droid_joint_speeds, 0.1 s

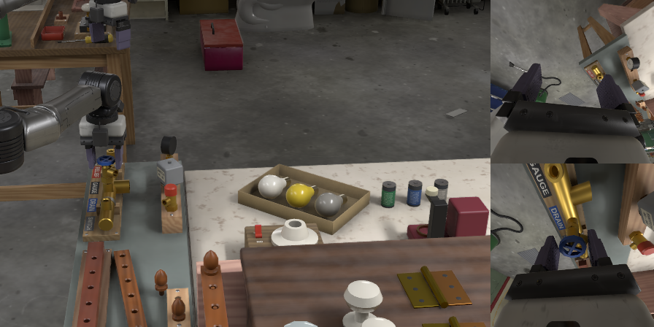R joints 84 57 -88 120 -94 89 -20, 443 -252 127, 0 0 -100, 99 -10 0, 49. L joints 100 41 -81 115 104 -99 118, 445 150 283, 0 -2 -100, 67 -74 2, 94. Torso joints 273. Base. Camera 588 -1935 927, 9 90 -44, 100 -10 0

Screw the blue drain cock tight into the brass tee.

[-0.01, -0.01, 0.02, 0.00, 0.02, 0.03, -2.18, 0.48, 0.00, 0.00, 0.00, 0.00, 0.00, 0.00, 0.00, 0.00, -0.002, 0.000, 0.000, 0.00]
